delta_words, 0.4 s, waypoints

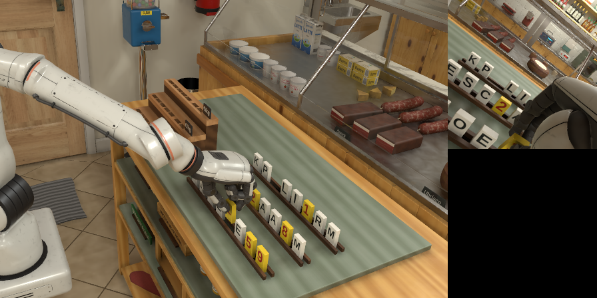R 61 687 914, 21 97 11, 86 -24 45, 7, tips 21 51 176, 34 79 178, 9 80 178, -14 57 86, -30 58 78. Base. Camera 784, 3 51 86, 100 -6 0

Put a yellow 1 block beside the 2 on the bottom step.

R left 23 up 75 away 42 tipaway 0 close 7t502518494i498489496m499492496r499501495l500501495
